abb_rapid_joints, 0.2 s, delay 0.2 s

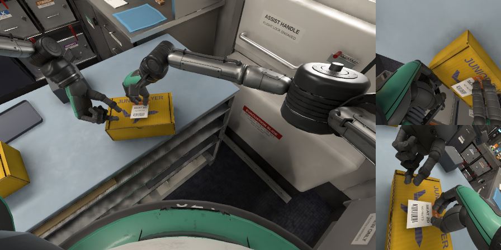R joints 71 1 -88 68 71 -47 -1, 464 190 90, 0 -2 -100, 37 93 -2, 12, tips 15 33 125, 24 60 125, 6 60 125, -10 40 66, -22 39 60. L joints -61 127 25 92 148 -63 100, 389 247 116, -11 -90 -41, 39 -42 82, 7, tips 15 -31 124, 15 -63 126, 7 -43 74, -10 -40 66, -21 -39 59. Torso joints 364. Base. Head 4 56. Camera 80 3 558, 54 4 -84, 7 -100 0
T_ROB_R: MoveAbsJ [70.6,1.1,-88.3,67.6,70.8,-47.3,-1.4], vmax, fine, tool0;
T_ROB_R: g_MoveTo 12.5;
T_ROB_R: Set_thumb [15.3,32.7,124.5];
T_ROB_R: Set_index [24.0,60.5,125.2];
T_ROB_R: Set_middle [6.5,60.0,124.9];
T_ROB_R: Set_ring [-10.0,40.1,65.9];
T_ROB_R: Set_little [-21.7,39.2,59.6];
T_ROB_L: MoveAbsJ [-61.4,126.8,24.9,92.2,148.0,-62.9,99.6], vmax, fine, tool0;
T_ROB_L: g_MoveTo 7.4;
T_ROB_L: Set_thumb [14.8,-30.7,124.1];
T_ROB_L: Set_index [15.4,-63.3,125.7];
T_ROB_L: Set_middle [6.7,-42.9,74.0];
T_ROB_L: Set_ring [-9.8,-40.1,65.8];
T_ROB_L: Set_little [-21.3,-39.0,59.5];
Set_torso [363.5];
Set_base [0.0,0.0,0.0];
Set_head [3.8,56.0];

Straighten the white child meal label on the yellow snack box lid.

T_ROB_R: MoveAbsJ [69.9,0.1,-88.7,65.4,71.2,-47.3,-2.6], vmax, fine, tool0;
T_ROB_R: g_MoveTo 20.7;
T_ROB_R: Set_thumb [15.3,32.4,124.4];
T_ROB_R: Set_index [25.0,69.5,128.2];
T_ROB_R: Set_middle [6.5,68.0,128.9];
T_ROB_R: Set_ring [-10.0,40.0,66.2];
T_ROB_R: Set_little [-20.9,39.1,59.6];
T_ROB_L: MoveAbsJ [-46.4,116.7,17.2,93.8,142.1,-74.0,98.6], vmax, fine, tool0;
T_ROB_L: g_MoveTo 9.8;
T_ROB_L: Set_thumb [14.7,-27.7,124.1];
T_ROB_L: Set_index [14.4,-66.2,124.7];
T_ROB_L: Set_middle [6.6,-42.7,73.7];
T_ROB_L: Set_ring [-9.8,-40.3,65.2];
T_ROB_L: Set_little [-20.8,-38.9,59.6];
